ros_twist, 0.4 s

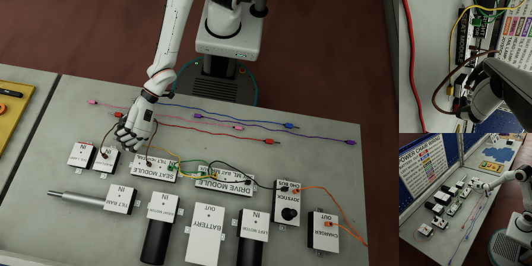R 689 -300 908, 32 -76 -56, 92 39 -1, 21, tips 24 37 155, 24 97 157, 9 62 105, -14 57 94, -30 55 85. Base. Camera 968 47 1790, -37 -6 -93, -18 98 1

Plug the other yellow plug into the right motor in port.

twist: {linear: {x: 0.000, y: 0.005, z: -0.009}, angular: {x: -0.05, y: -0.02, z: 0.48}}
gripper: {position: 0.021}
thumb: {thumb_x: 0.000, thumb_y: 0.000, thumb_z: 0.000}
index: {index_x: 0.000, index_y: 0.000, index_z: 0.000}
middle: {middle_x: 0.000, middle_y: 0.000, middle_z: 0.000}
ring: {ring_x: 0.000, ring_y: 0.000, ring_z: 0.000}
little: {little_x: 0.000, little_y: 0.000, little_z: 0.000}
cmd_vel: {linear: {x: 0.000, y: 0.000}, angular: {z: 0.000}}
